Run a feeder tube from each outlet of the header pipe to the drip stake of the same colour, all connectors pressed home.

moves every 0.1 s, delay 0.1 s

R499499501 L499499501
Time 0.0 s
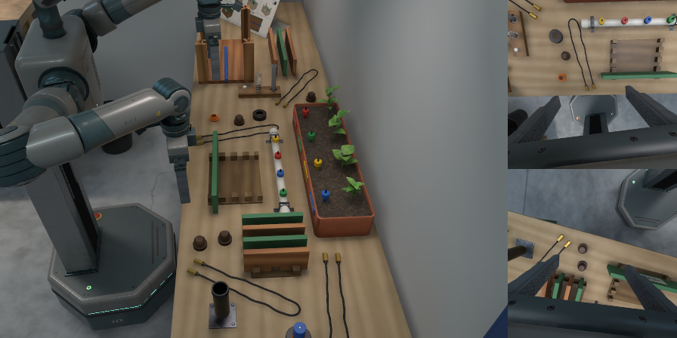C543 R454710462500600500483500598128e386640410 L468689573500600500518500402128e441639652

R499497501 L498497501
R499491501e502492500 L498491501e501493498
R498482501e501483500 L498483501e501484499
R498473501e501474500 L499473501e501476499
R498466501e501469501 L498467501e500470498
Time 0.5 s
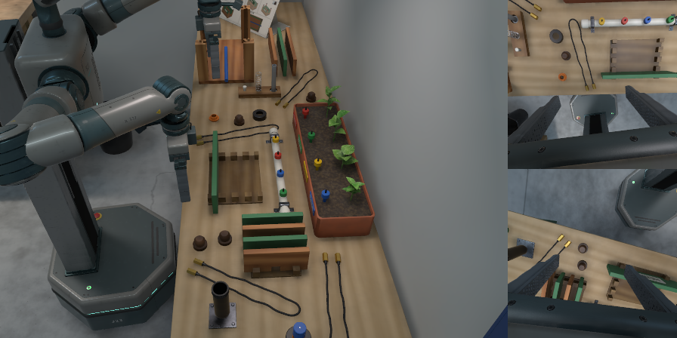C543 R454707462500600500483500598128e386638410 L468686573500600500518500402128e441637651

R498464501e501467502 L498464501e500469498
R499466500e501469501 L499467501e500470498
R499468500e501470501 L499469501e501472498
R499470501e502471501 L499471501e501473498
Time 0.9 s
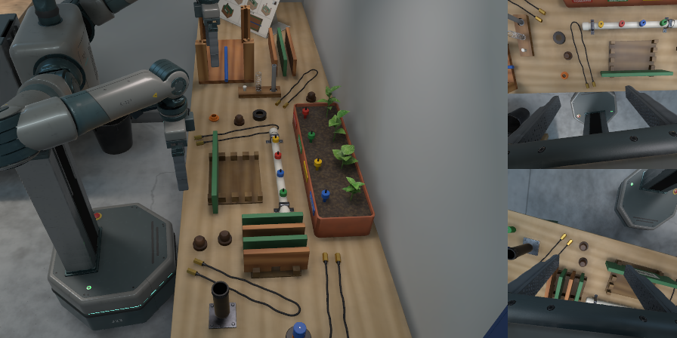C543 R454696462500600500483500598128e386626411 L468675573500600500518500402128e440625651

R498471501e502472501 L499471501e501473498
R498472501e502473500 L498472501e501474499
R498473501e502473500 L498473501e501474499
R498478501e503475499 L498478501e502477500
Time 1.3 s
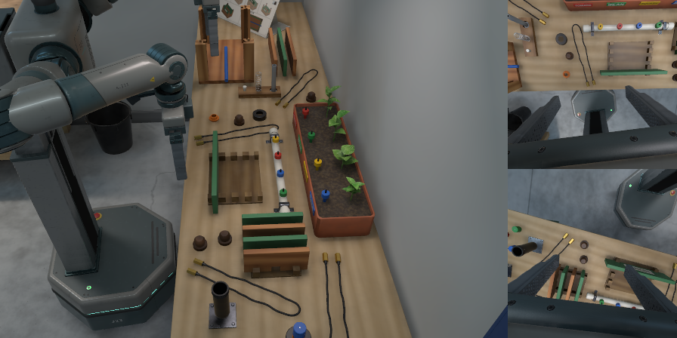C543 R454688462500600500483500598128e386619411 L468667573500600500518500402128e440618651

R499485501 L499485501e502484500
hold
hold
hold
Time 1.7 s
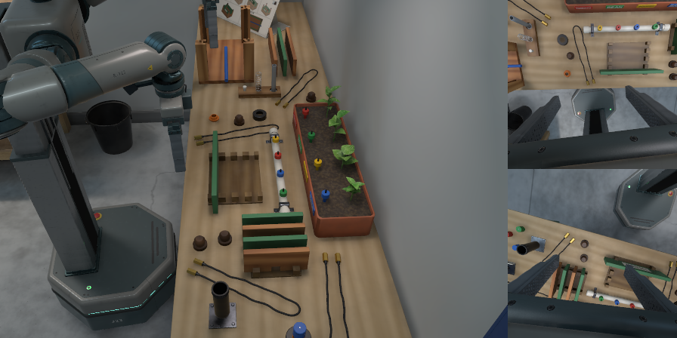C543 R454682462500600500483500598128e386613410 L468661573500600500518500402128e441612652

hold
hold
B501499499
B508493496
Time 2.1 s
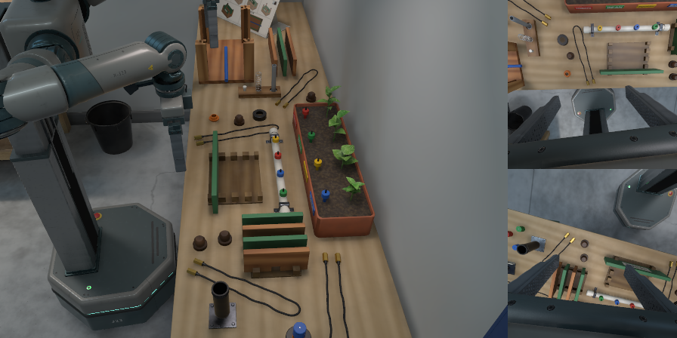C543 R454682462500600500483500598128e386613410 L468661573500600500518500402128e441612651

B519484491
B531474485
B539466480
B545461477
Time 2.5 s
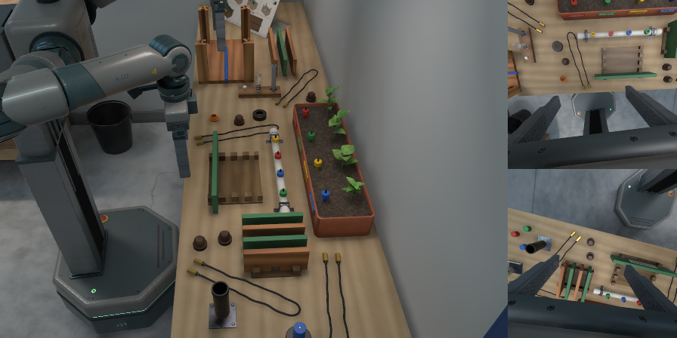C543 R460681453500600500486500599128e391613405 L477661564500600500514500401128e451612644

B546460476
B544462477
B537467481
B529475485
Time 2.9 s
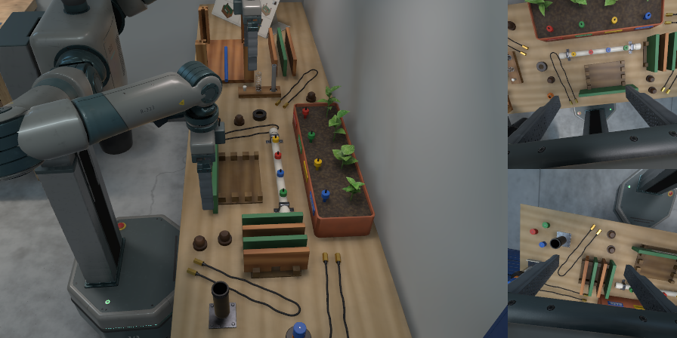C543 R475683430500600500492500600128e401613388 L500662539499600500508501400128e477612623

B518485491
hold
R496497504
hold
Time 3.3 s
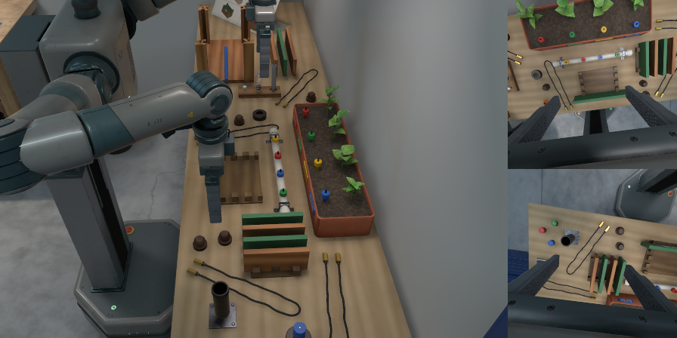C543 R479682423500600500495500600128e405612381 L506661532500600500506500400128e488611615

hold
hold
hold
hold
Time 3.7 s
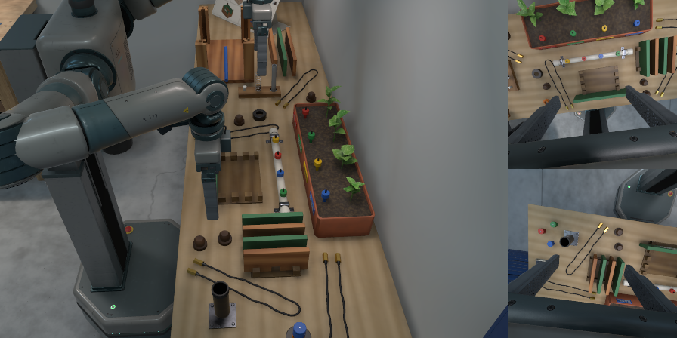C543 R478682424500600500495500600128e405613381 L505661533500600500506500400128e488612614

hold
hold
hold
hold
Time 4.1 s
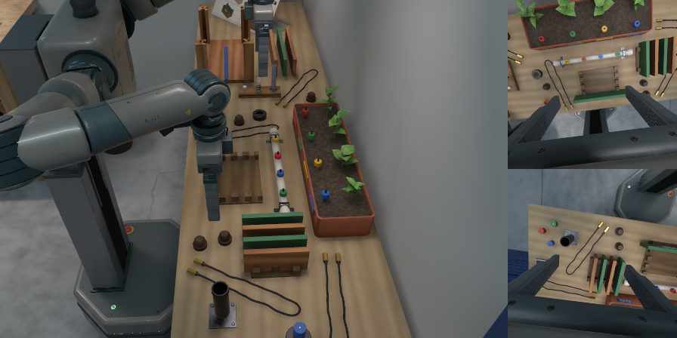C543 R478682424500600500495500600128e405613381 L505661533500600500506500400128e488612614

hold
hold
hold
hold
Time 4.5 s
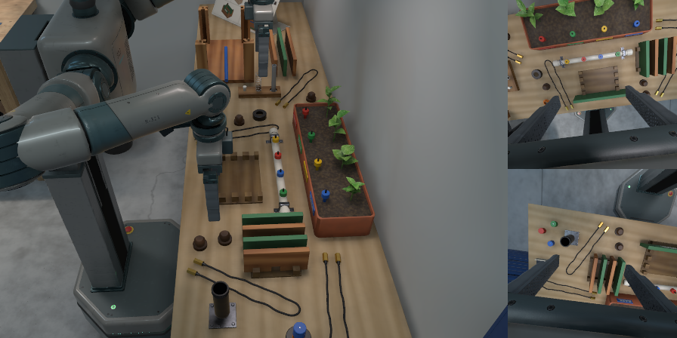C543 R479682424500600500495500600128e405613381 L506661532500600500506500400128e488612614

R499499501501502500500
R500500498502504500500
R502502496504507499500
R504504493505510499500
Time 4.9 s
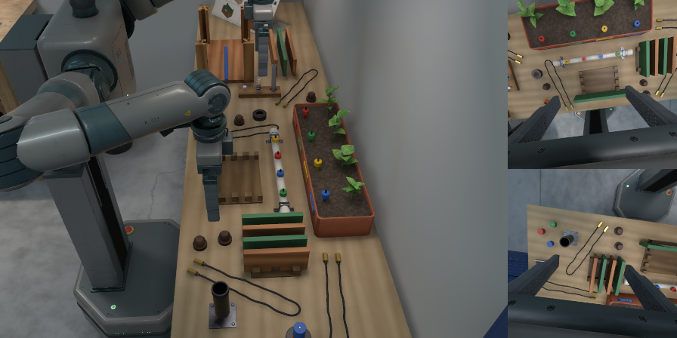C543 R479682424500600501497499600128e405613381 L506661533500600500506500400128e488612614

R506506492507513499500
R508508490509515500500
R510510489511518500500
R512513489512520501500e499531491
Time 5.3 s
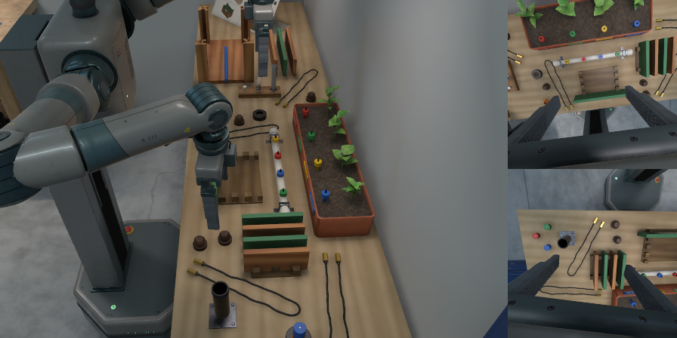C543 R481685421501600510511490599128e403619379 L506661533500600500506500400128e488612614

R514516488514522502500e501536491
R516520489515523503500e503541491
R519523490516524504500e506544492
R522526492517525505500e509547493
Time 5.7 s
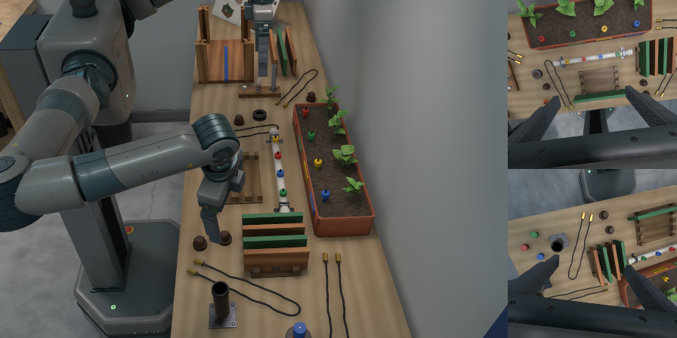C543 R486690417503597525535475590128e402629376 L506661533500600500506500400128e488612614

R525528495517525506500e515549495
R528531498517525508500e520551498
R531533503517524509500e526552500
R534533507517523511500e531550503 Le501502497
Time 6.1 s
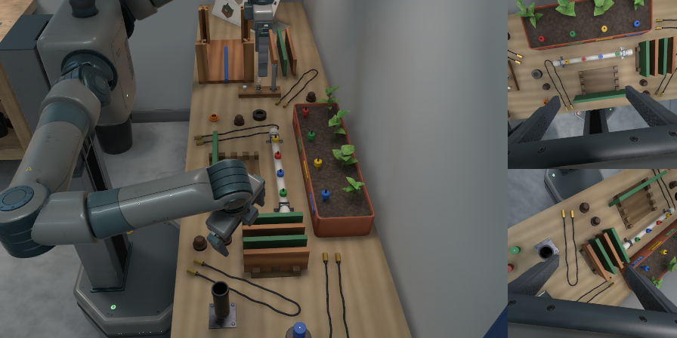C543 R495699414506590542560463571128e406643374 L505661533500600500506500400128e488612614

R537534510516522512500e536547506
R540532515515521513500e540541509
R544532520514521514500e547540513
R544529523512519514500e548533515
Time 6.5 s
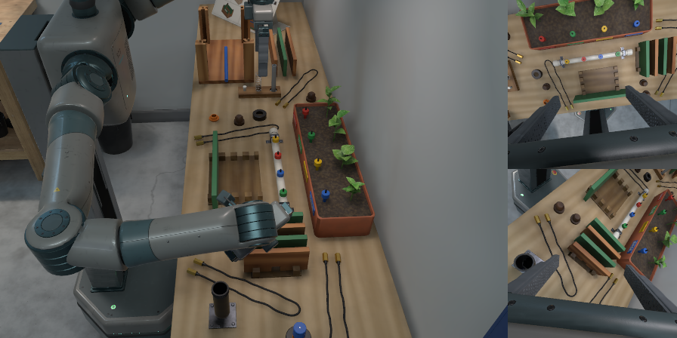C543 R507711417506582557580462546128e416658375 L506661533500600500506500400128e488612614

R544526525511517514500e549526517
R544523527509515514500e551521520
R544517527507514514500e552515522
R543514527504513513500e551509523
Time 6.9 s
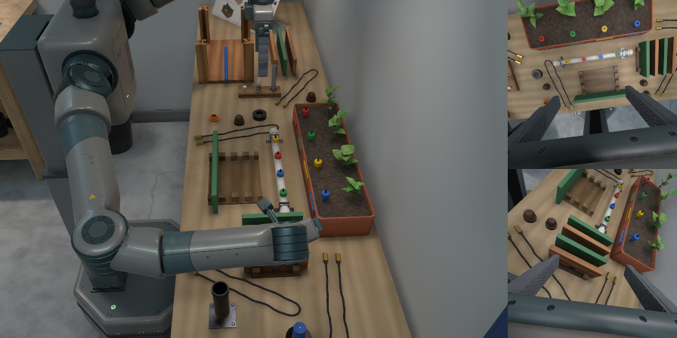C543 R522719425505575566592472526128e431667380 L506661533500600500506500400128e488612614

R542510527502512513500e550505525
R540506526501511512500e547500525
R537503524500510511500e545496525
R535500521499510509500e540493523
